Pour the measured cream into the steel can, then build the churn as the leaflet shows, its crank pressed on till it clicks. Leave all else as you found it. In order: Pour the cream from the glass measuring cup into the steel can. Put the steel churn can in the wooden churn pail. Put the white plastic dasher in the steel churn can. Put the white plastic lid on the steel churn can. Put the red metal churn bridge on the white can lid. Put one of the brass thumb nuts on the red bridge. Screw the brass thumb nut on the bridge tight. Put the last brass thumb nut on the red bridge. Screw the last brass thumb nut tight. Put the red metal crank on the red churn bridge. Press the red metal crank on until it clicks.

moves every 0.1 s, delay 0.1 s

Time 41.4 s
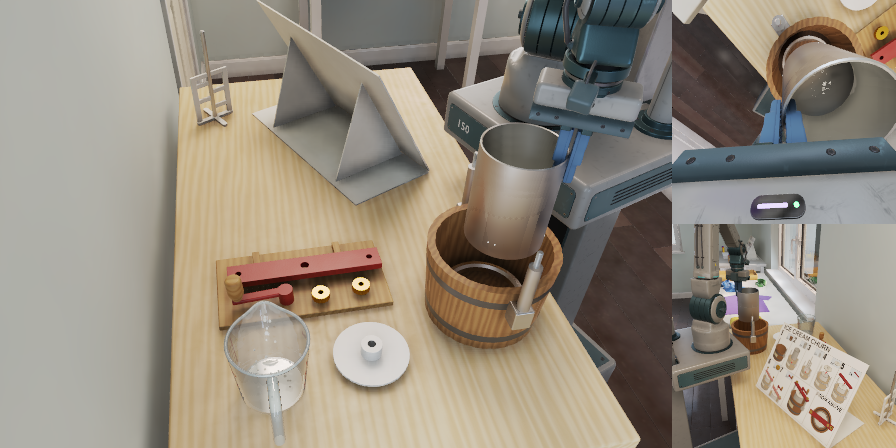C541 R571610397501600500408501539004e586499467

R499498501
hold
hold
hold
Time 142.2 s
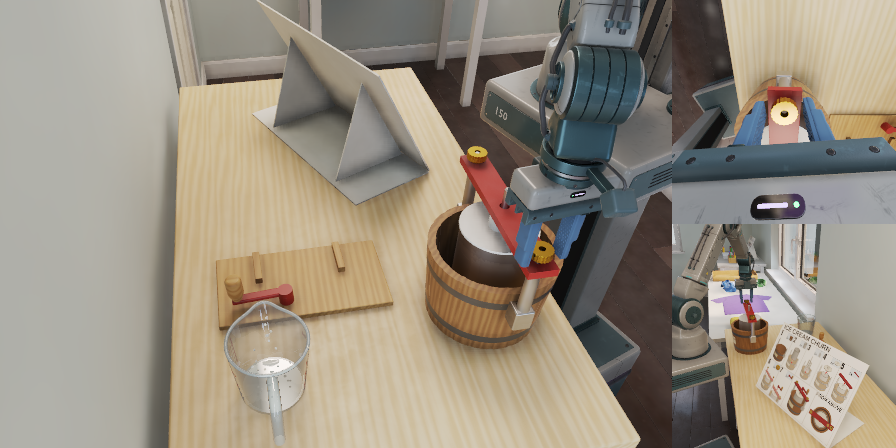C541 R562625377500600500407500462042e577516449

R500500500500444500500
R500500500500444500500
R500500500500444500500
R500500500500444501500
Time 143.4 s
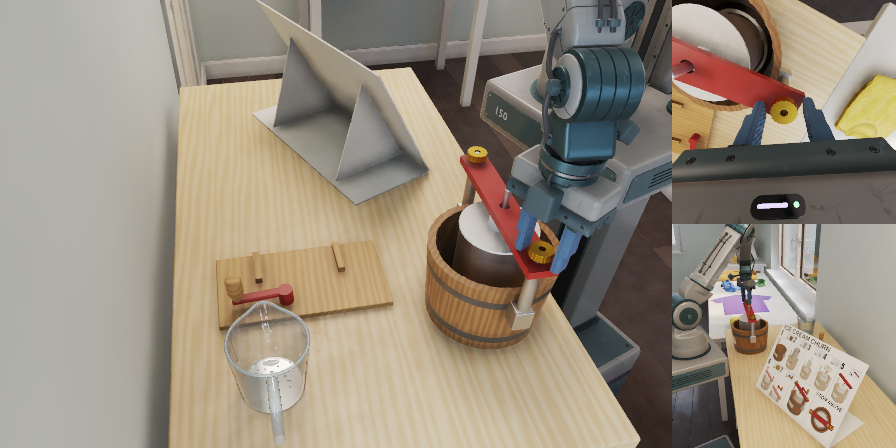C541 R562625377500600500562500422042e560523455

R500500500500500500460
R500500500500500500460
hold
R500500500500504500500
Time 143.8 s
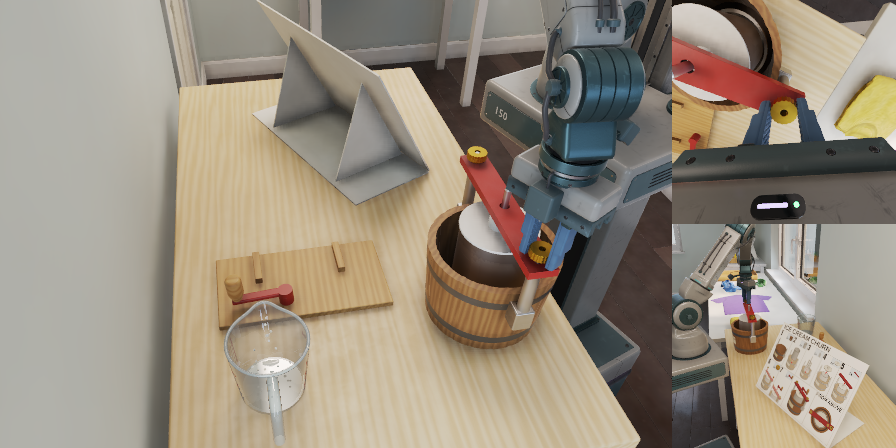C541 R562625377500600500562500422028e560523455

R500500500500523500500
R501500500500544500500
R501500500500554500500
R501500500500556500500
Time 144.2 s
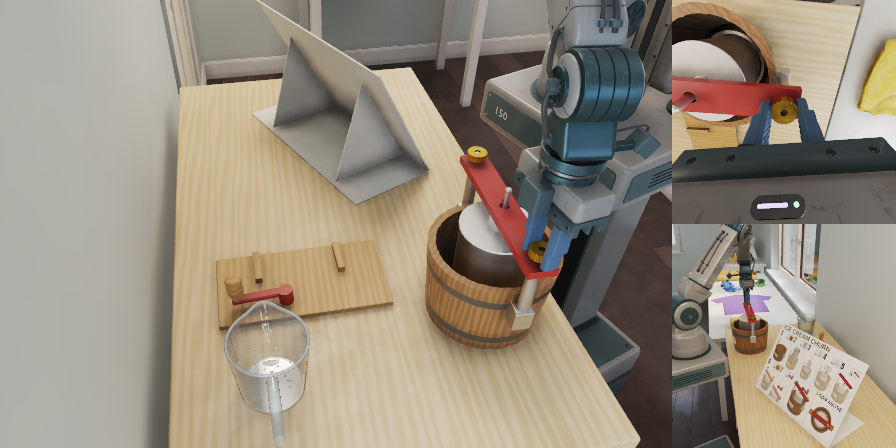C541 R562625377500600500514500401028e565520453

R501500500500557499500
R501500500500557499500
R501500500499556500500
R500500500500556500500
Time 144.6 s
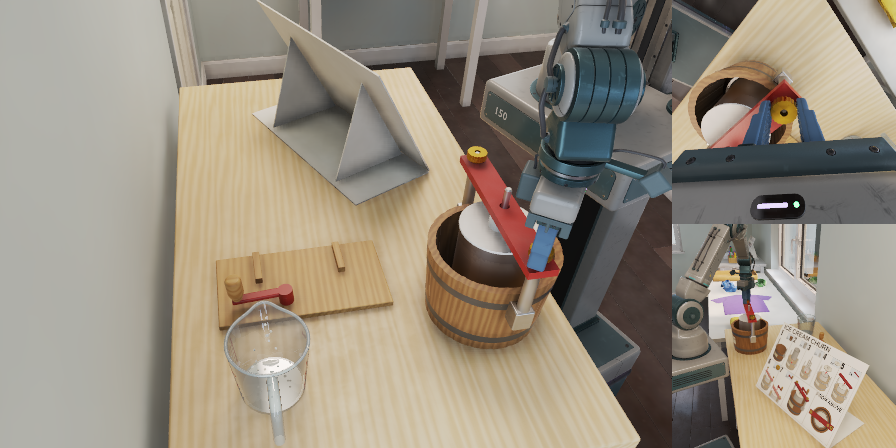C541 R562625377500600500444500417028e571518451

R500500500500557500500
R500500500500557500500
R501500500499556500500
R501500500499556500500
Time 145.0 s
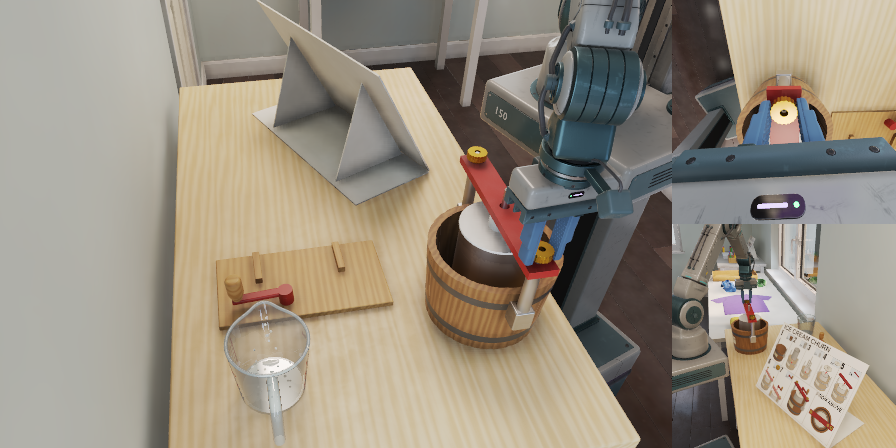C541 R562625377500600500401500486028e578516448

R501500500500557500500
R501500500500557500500
R501500500500556500500
R500500500500556500500
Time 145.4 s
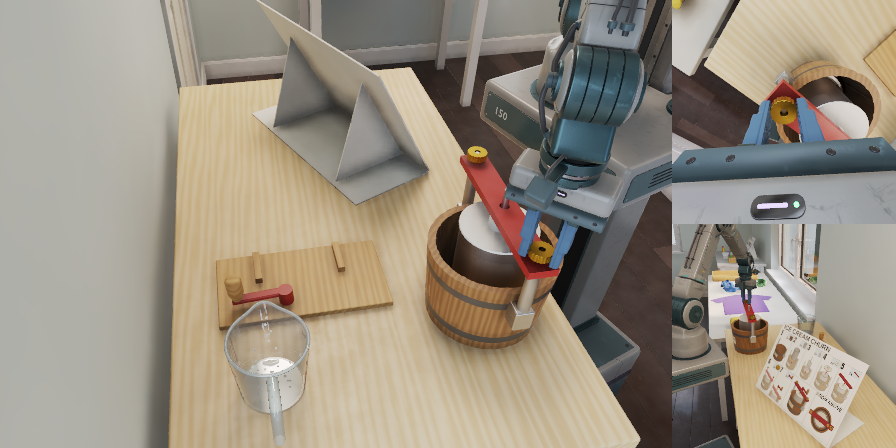C541 R562625377500600500430499572028e586515445

R500500500499556500500
R500500500499557500500
R501500500499557500500
R501501500499556500500
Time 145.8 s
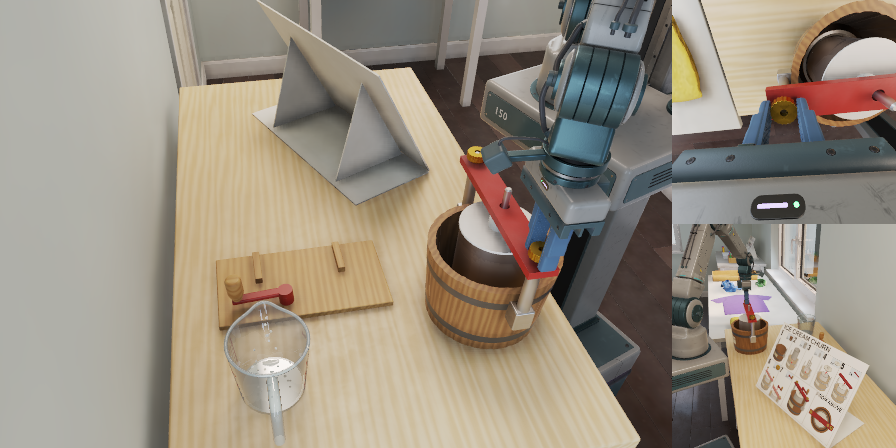C541 R562625377499600500506500600028e592515442

R501501500499556500500
R501501500499557500500
R501501500500557500500
R501501501500556500500
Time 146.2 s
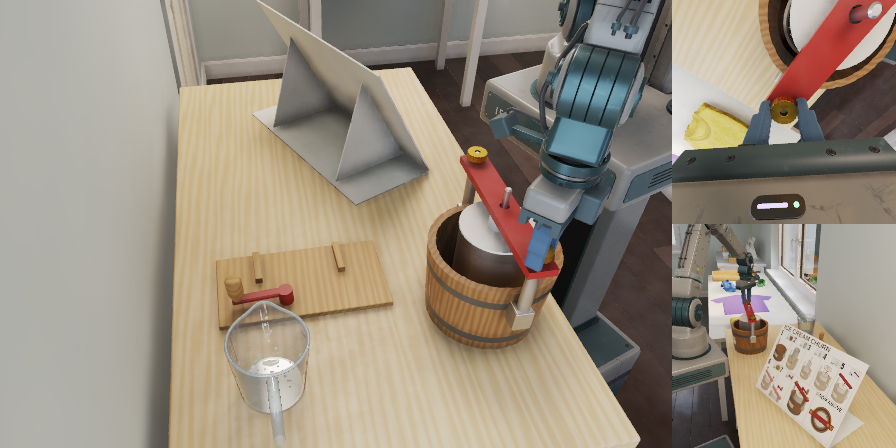C541 R562625377500600501578500562028e598516439

R501501501499556500500
R501501501500557500500
R501501501500557500500
R501501501500553500514
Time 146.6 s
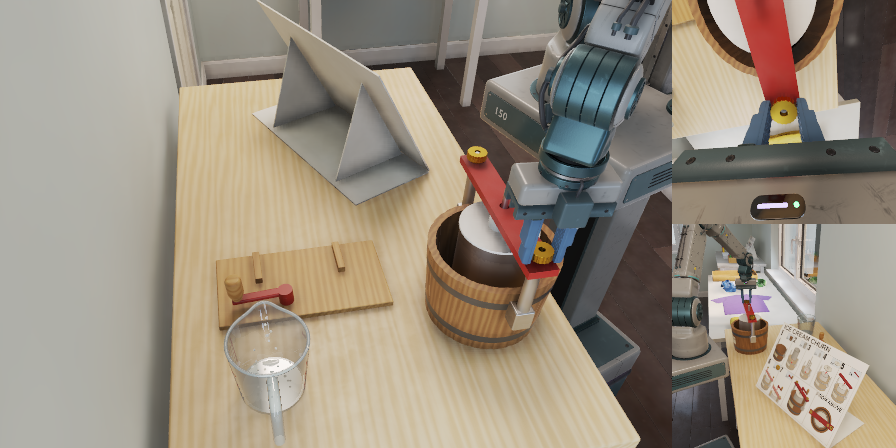C541 R562625377500600500599500484028e604517436

R501501501500533500500
R501501501500512500500e507502496
hold
R499500500500496500500
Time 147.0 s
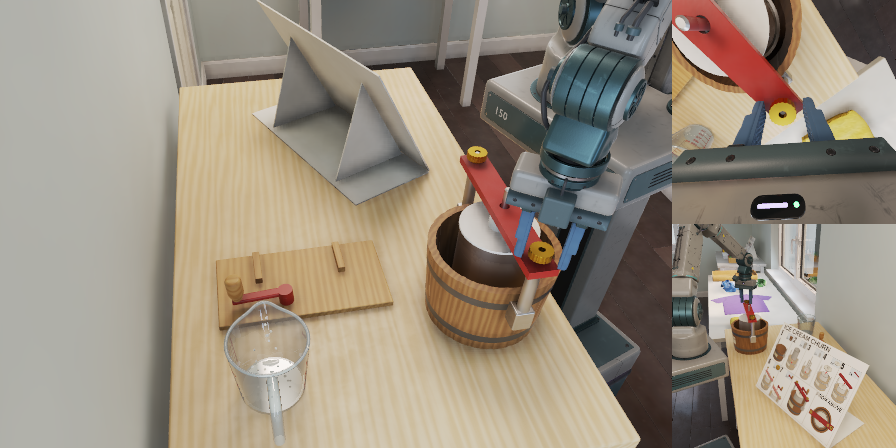C541 R563626377500600500590500456042e607518435

R499500500500477500500
R500500500500456500500
R500500500500445500500
R500499500500443500500
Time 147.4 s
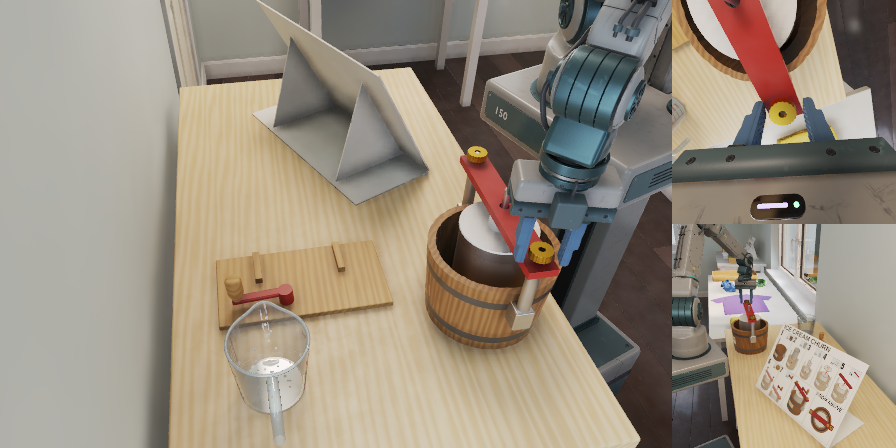C541 R563626377500600500600500508042e603517437

R499499500500443500500
R499499500500444500500
R500500500500444500500
R500500500500443500500
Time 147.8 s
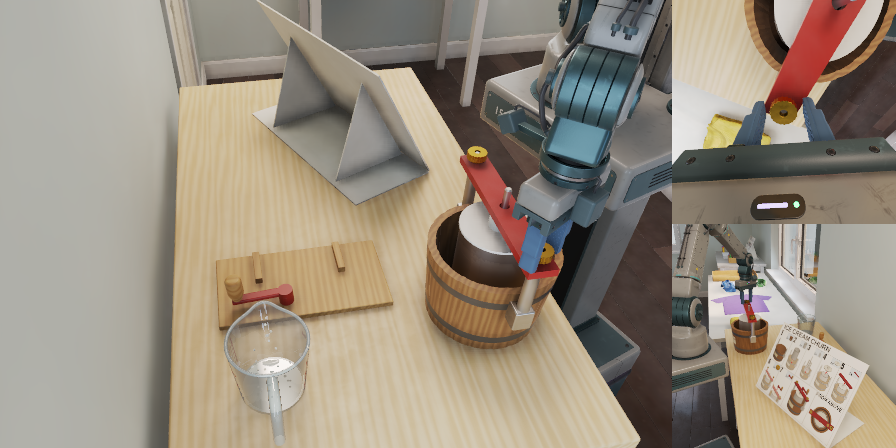C541 R562626377500600500561500579042e597515440

R500500501500443500500
R500499500500444500500
R500499500500444500500
R500500500500444500500
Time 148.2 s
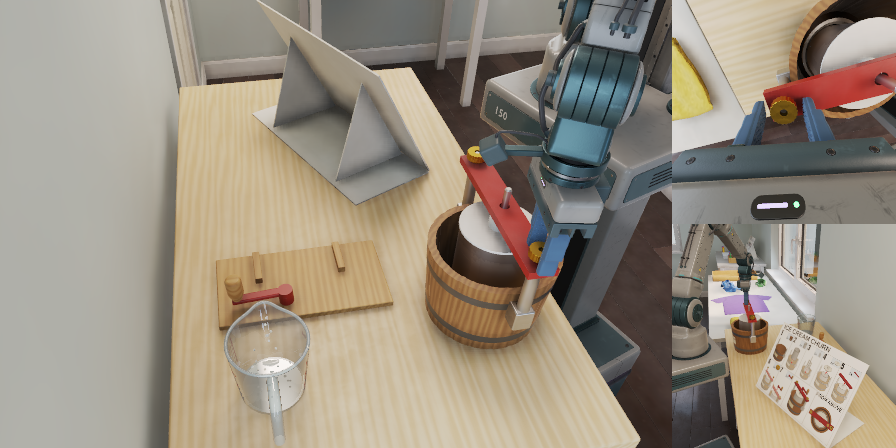C541 R562626377500600500482500598042e591515443

R500500500501444500500
R500500500501443500500
R500500500500443500500
R499500501500444500500
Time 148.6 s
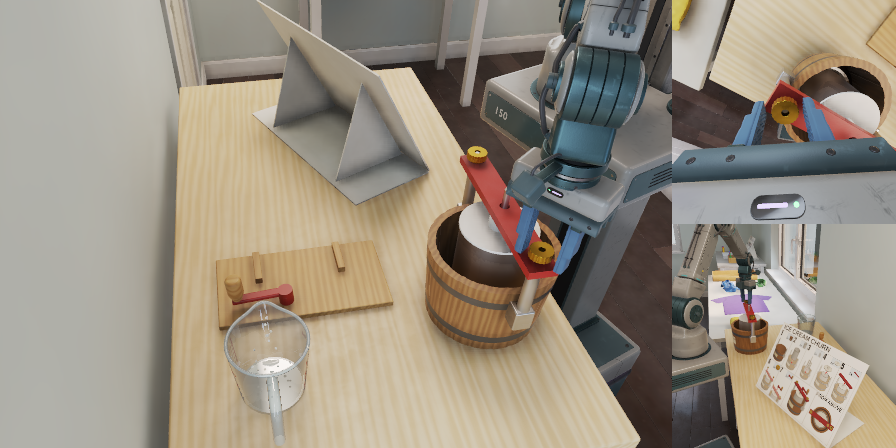C541 R563626377500600500421500561042e586515444

R499500501500444500500
R500500500500444500500
R500500500500444500500
R500500500500443500500
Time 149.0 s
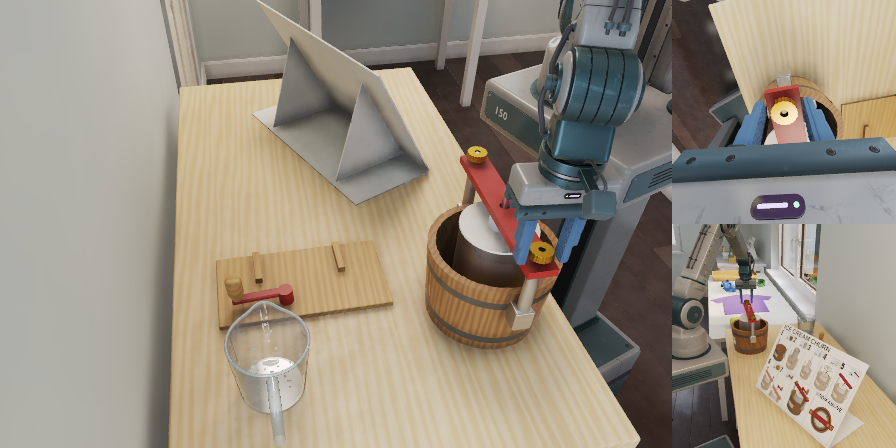C541 R562626377500600500404500473042e578516448

R500500500500443500500
R500500500500444501500
R500500500500444501500
R500500500501444500500
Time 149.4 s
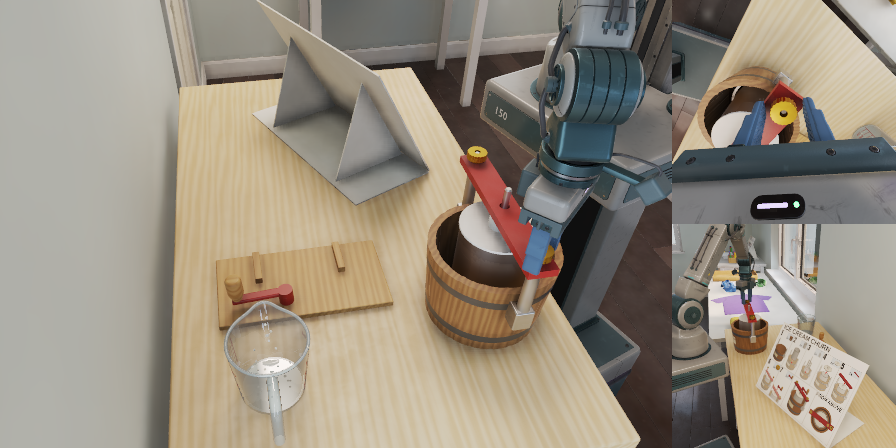C541 R563626377500600500456500410042e572518450

R500500500501444500500
R500500500500443500500
R500500501500443500500
R499499500500448500500
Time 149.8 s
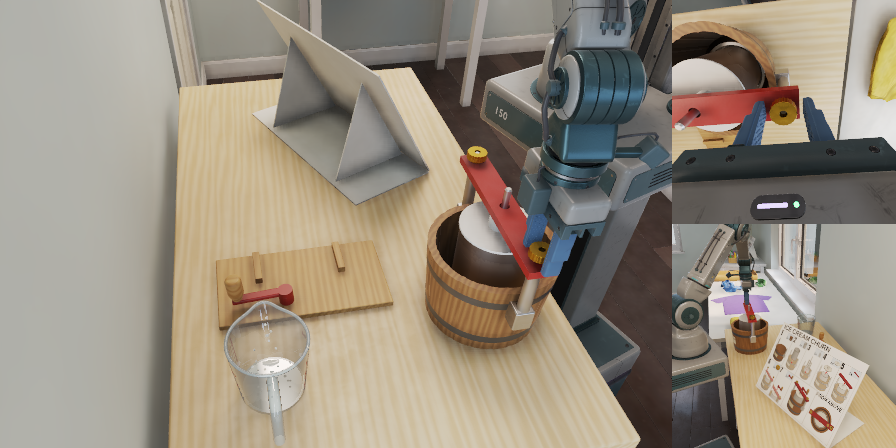C541 R563626377500600500527500404042e566520452

R499500500500467500500
R500500500
R501500500500498500500
hold
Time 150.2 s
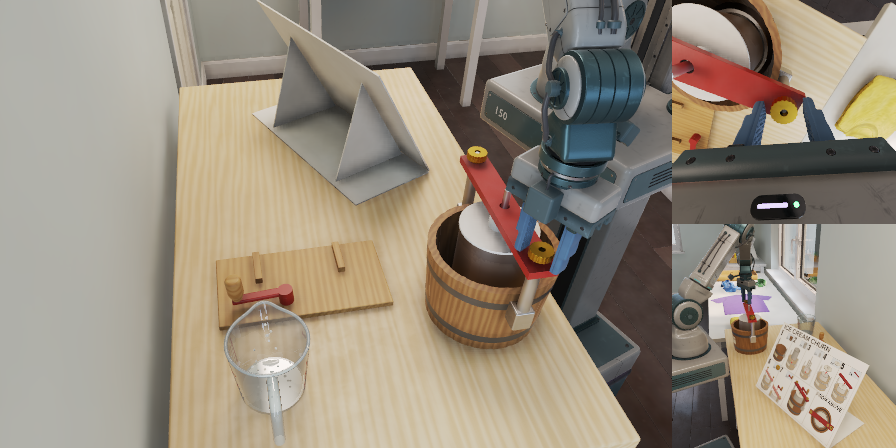C541 R562626377500600500562500422042e561522454

hold
R500500500500501500460
R500500500500501500460
R500500500500500500467
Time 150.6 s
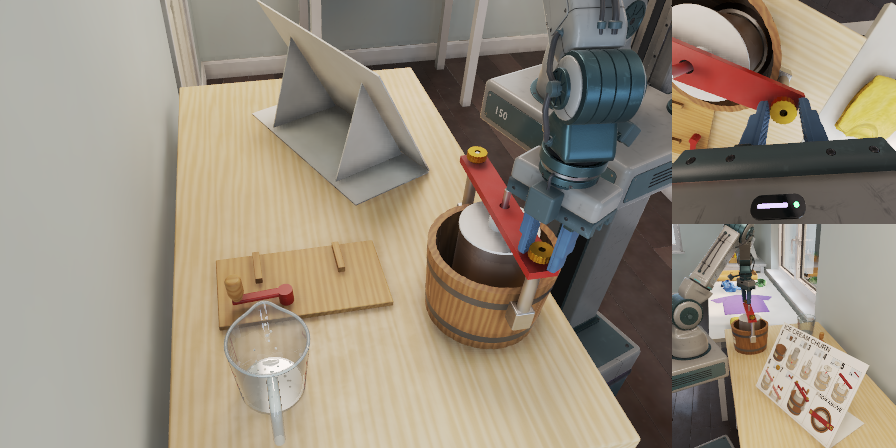C541 R562626377500600500562500422029e561522454

hold
R500500500500504500500
R500500500500523500500
R500500500499544500500
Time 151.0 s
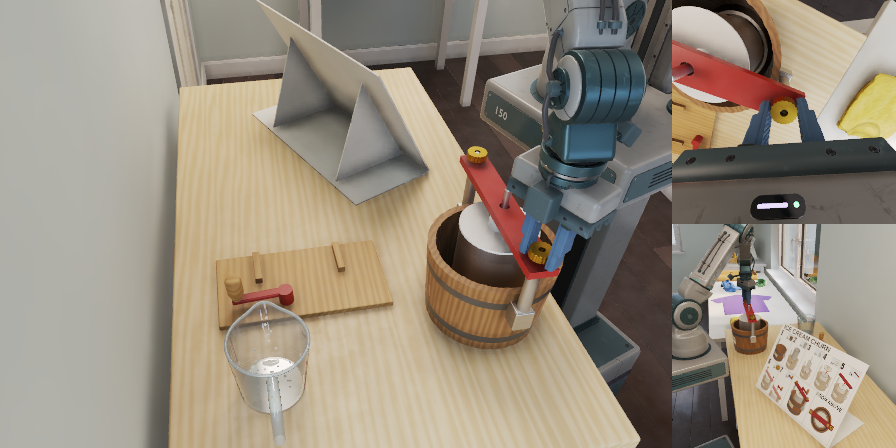C541 R562626377500600500551500414028e562522453

R500500500499554500500
R501500500500556500500
R501500500500557500500
R501500500499557500500
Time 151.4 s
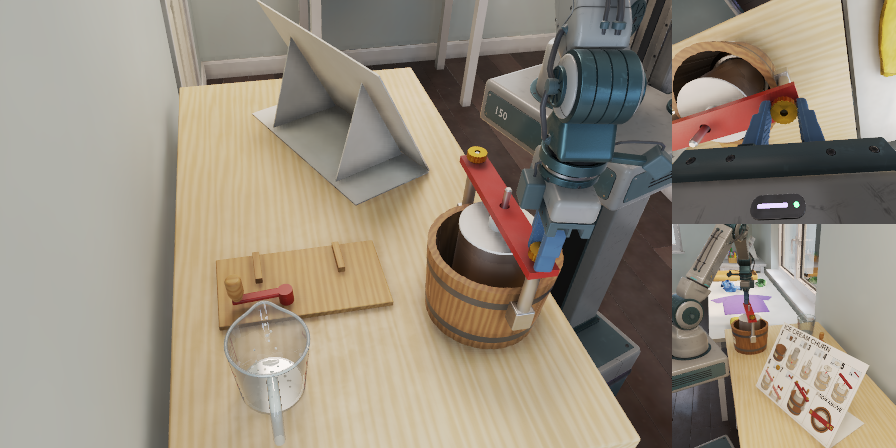C541 R562626377500600500472500404028e570518451

R501500500499556500500
R501500500499556500500
R500500500500556500500
R500500500500557500500
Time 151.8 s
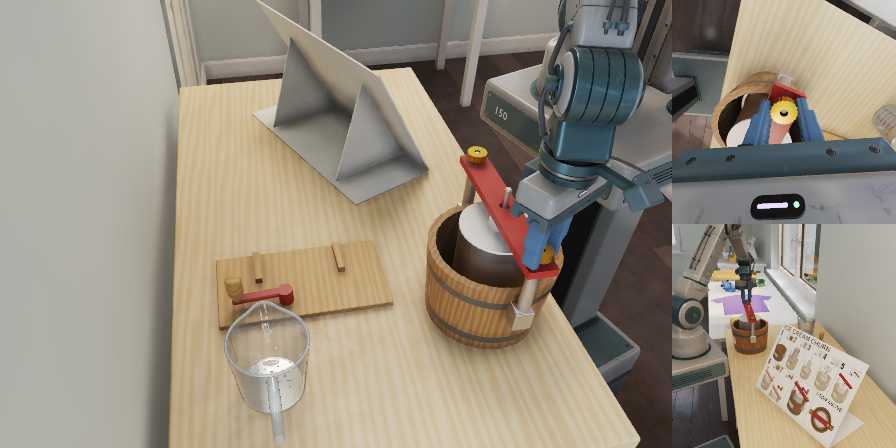C541 R562626377500600500415500447028e575517449

R500500500500557500500
R501500500499556500500
R501500500499556500500
R501500500500557500500
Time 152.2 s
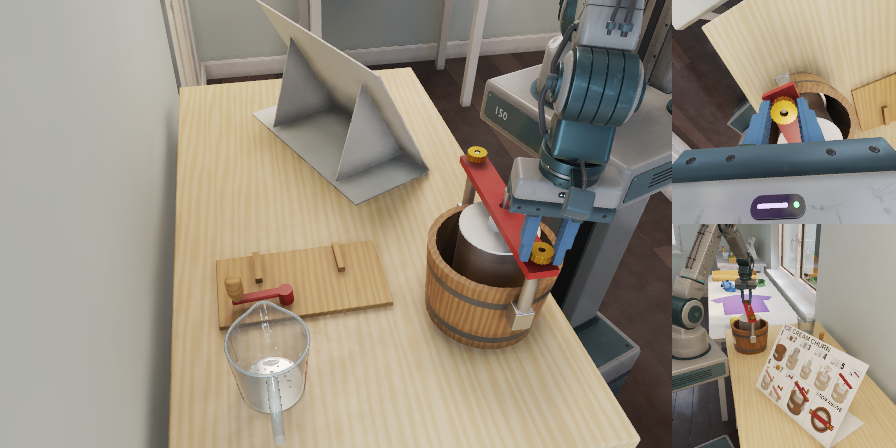C541 R562626377500600500404500527028e582515446

R501501500500557499500
R501501500500556499500
R500501500500556500500
R500501500500557500500
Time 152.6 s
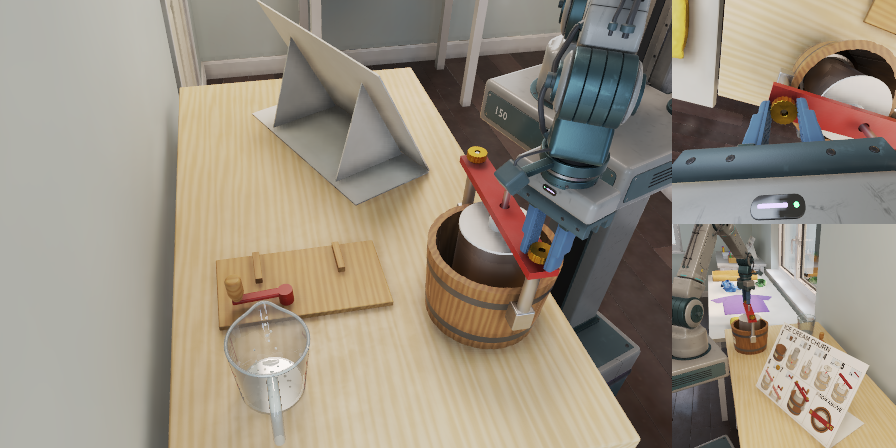C541 R562626377500600500465500594028e590515443

R500501500500557500500
R501501500500556500500
R501501500499556500500
R501501500500556500500
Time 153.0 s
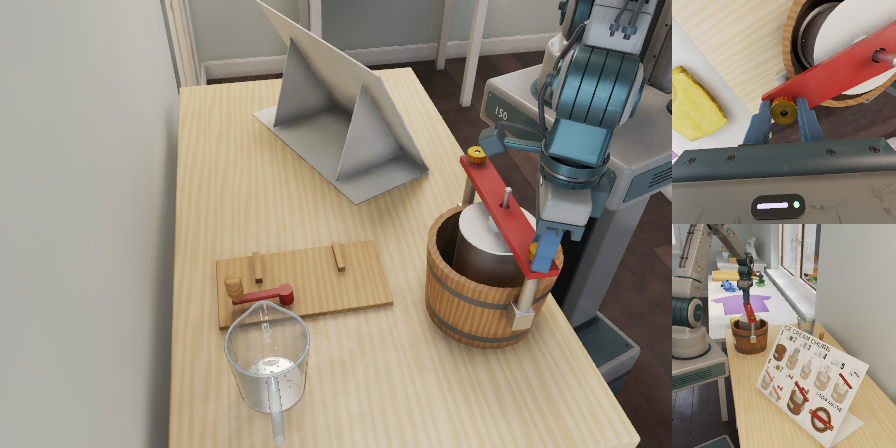C541 R562626377500600500546500589028e595515440

R501501501500557500500
R501501501500557500500
R501501501500556500500
R501501501500556500500
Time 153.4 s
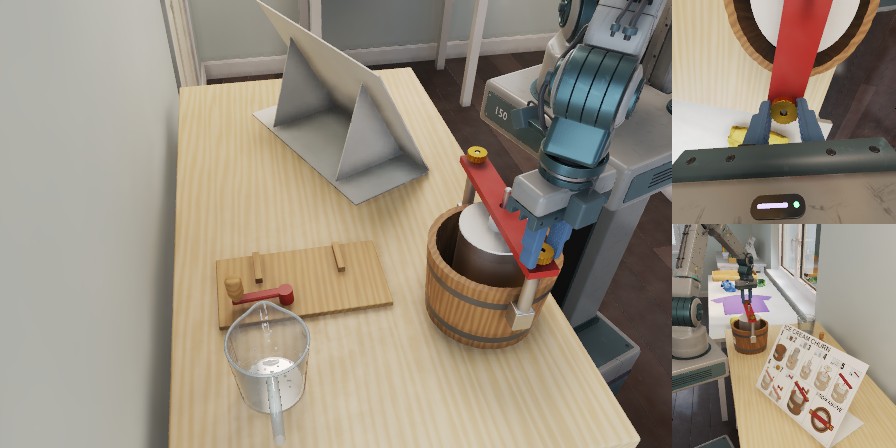C541 R562626377500600500594500535028e600516438

R501501501500557500500
R501501501500553500514
R501501501500533500500
R501501501500512500500
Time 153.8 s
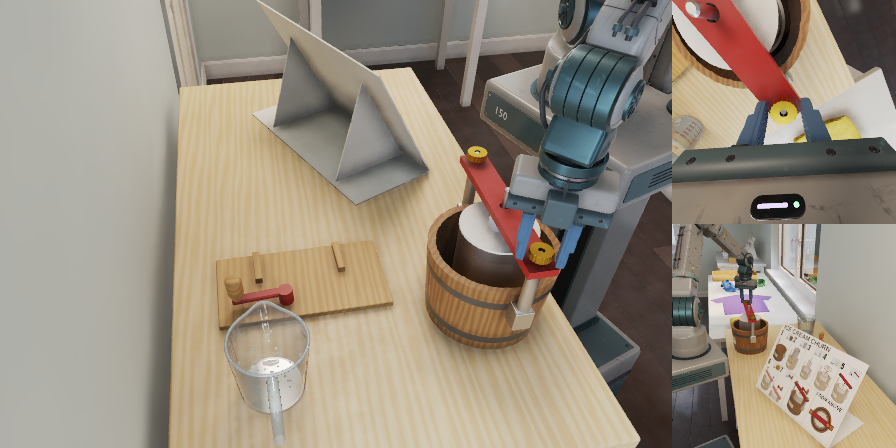C541 R562626377500600500592500460042e606518435

hold
R499500500501496500500
R500500500501477500500
R500500500500456500500
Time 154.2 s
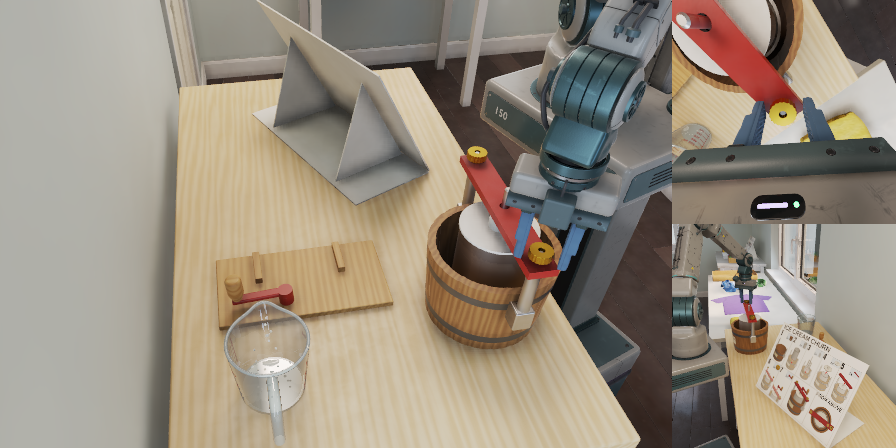C541 R563626377500600501592500461042e607518435

R499499501499445500500
R499499501500443500500
R500500500500443500500
R500500499500444500500
